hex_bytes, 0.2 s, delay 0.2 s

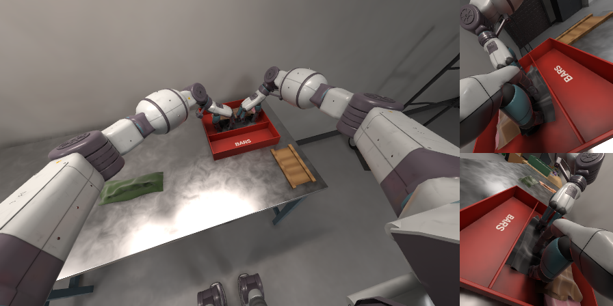R 104 645 690, -3 100 -2, -96 -4 -27, 36, tips 21 27 153, 30 83 155, 6 84 155. L -27 644 632, 5 100 1, -96 6 -27, 31, tips 21 -30 153, 30 -81 155, 6 -81 155. Base. Head -14 54. Camera 673, 0 81 58, 100 0 0

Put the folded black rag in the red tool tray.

8007E87FC80080080091B8087E17FC8008197FF8008397FF7FA81D7FC8008008009B27FC8168038007DE8008007DE800800800800800800
